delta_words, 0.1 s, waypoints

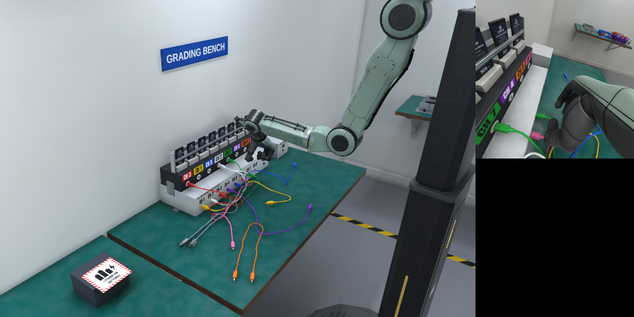R 84 741 1469, -30 95 12, 74 15 66, 15, tips 22 33 128, 23 80 130, 8 52 89, -13 48 79. Base. Camera 860, 1 45 90, 100 -2 0

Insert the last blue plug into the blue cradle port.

R right 92 down 9 away 63 tipaway 4 cw 11 tipright 2 close 1t500501500i500500500m500500500r500500500 B500500500
